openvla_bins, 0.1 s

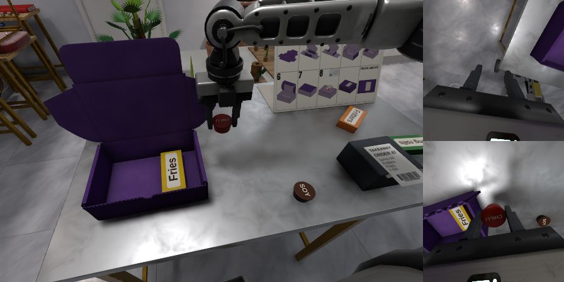R 26 -46 457, 1 68 73, 99 -10 8, 49. L -386 121 265, 0 69 73, 96 -21 20, 50. Base. Camera 438, 0 -69 -73

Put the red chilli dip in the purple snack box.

108 132 124 128 126 126 106 128 128 128 128 128 128 115 128 128 128
